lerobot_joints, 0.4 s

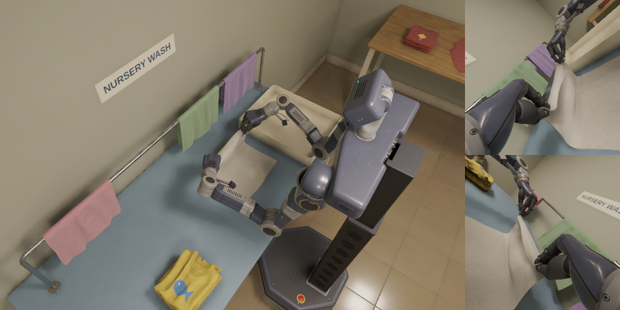R joints 15 23 -2 81 64 -78 -79, 560 -125 955, 36 38 -85, 35 80 50, 0, tips 15 40 125, 23 47 125, 4 50 127, -10 43 56, -22 42 51. L joints 17 23 -3 81 65 -79 -79, 555 132 957, 35 -38 -85, -34 80 -50, 0, tips 15 -40 125, 23 -49 125, 6 -52 127, -10 -43 55, -22 -42 51. Torso joints 649. Base. Camera -22 854 2218, 34 -51 -79, -81 -58 3
{"right_j1.pos": 14.7, "right_j2.pos": 23.5, "right_j3.pos": -1.9, "right_j4.pos": 80.6, "right_j5.pos": 63.6, "right_j6.pos": -77.9, "right_j7.pos": -79.0, "right_grip.pos": 0, "right_thumb_x.pos": 14.7, "right_thumb_y.pos": 39.8, "right_thumb_z.pos": 124.7, "right_index_x.pos": 23.4, "right_index_y.pos": 46.9, "right_index_z.pos": 124.6, "right_middle_x.pos": 4.3, "right_middle_y.pos": 49.6, "right_middle_z.pos": 126.8, "right_ring_x.pos": -10.0, "right_ring_y.pos": 43.2, "right_ring_z.pos": 55.9, "right_little_x.pos": -22.0, "right_little_y.pos": 41.8, "right_little_z.pos": 51.1, "left_j1.pos": 17.0, "left_j2.pos": 23.3, "left_j3.pos": -3.1, "left_j4.pos": 81.2, "left_j5.pos": 64.5, "left_j6.pos": -79.4, "left_j7.pos": -78.9, "left_grip.pos": 0, "left_thumb_x.pos": 14.8, "left_thumb_y.pos": -39.7, "left_thumb_z.pos": 125.1, "left_index_x.pos": 22.8, "left_index_y.pos": -48.8, "left_index_z.pos": 125.2, "left_middle_x.pos": 6.3, "left_middle_y.pos": -51.7, "left_middle_z.pos": 126.8, "left_ring_x.pos": -10.1, "left_ring_y.pos": -43.5, "left_ring_z.pos": 55.5, "left_little_x.pos": -22.1, "left_little_y.pos": -42.2, "left_little_z.pos": 50.6, "t1.pos": 649.3, "forward.pos": 0.0, "left.pos": 0.0, "turn_left.pos": 0.0}

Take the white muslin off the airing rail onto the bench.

{"right_j1.pos": 17.7, "right_j2.pos": 17.2, "right_j3.pos": -0.8, "right_j4.pos": 87.1, "right_j5.pos": 64.6, "right_j6.pos": -83.8, "right_j7.pos": -79.7, "right_grip.pos": 0, "right_thumb_x.pos": 17.0, "right_thumb_y.pos": 59.6, "right_thumb_z.pos": 116.9, "right_index_x.pos": 21.1, "right_index_y.pos": 40.1, "right_index_z.pos": 121.6, "right_middle_x.pos": 5.3, "right_middle_y.pos": 38.9, "right_middle_z.pos": 120.5, "right_ring_x.pos": -9.9, "right_ring_y.pos": 42.8, "right_ring_z.pos": 55.7, "right_little_x.pos": -21.5, "right_little_y.pos": 41.5, "right_little_z.pos": 50.9, "left_j1.pos": 18.7, "left_j2.pos": 15.3, "left_j3.pos": -2.7, "left_j4.pos": 89.7, "left_j5.pos": 64.6, "left_j6.pos": -83.3, "left_j7.pos": -79.0, "left_grip.pos": 0, "left_thumb_x.pos": 17.1, "left_thumb_y.pos": -60.7, "left_thumb_z.pos": 116.8, "left_index_x.pos": 21.2, "left_index_y.pos": -40.7, "left_index_z.pos": 121.9, "left_middle_x.pos": 5.3, "left_middle_y.pos": -40.4, "left_middle_z.pos": 120.6, "left_ring_x.pos": -10.1, "left_ring_y.pos": -43.1, "left_ring_z.pos": 55.5, "left_little_x.pos": -21.4, "left_little_y.pos": -41.3, "left_little_z.pos": 51.4, "t1.pos": 649.3, "forward.pos": 0.0, "left.pos": 0.0, "turn_left.pos": 0.0}
